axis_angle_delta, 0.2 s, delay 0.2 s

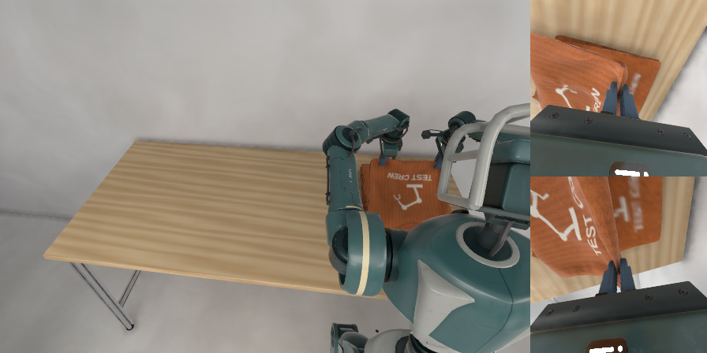R 609 -152 1000, 16 0 -99, 99 1 16, 8. L 607 52 999, 16 0 -99, 99 -1 16, 7. Base. Camera -356 341 1751, 73 13 -67, 15 -99 -4

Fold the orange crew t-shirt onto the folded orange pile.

right position: 3.5 0.1 -3.0; rotation: -0.20 -0.96 0.21 1.8; gripper: 0.4
left position: 3.5 0.1 -3.1; rotation: 0.05 -1.00 -0.02 1.4; gripper: 0.5
base: 0.0 0.0 0.0
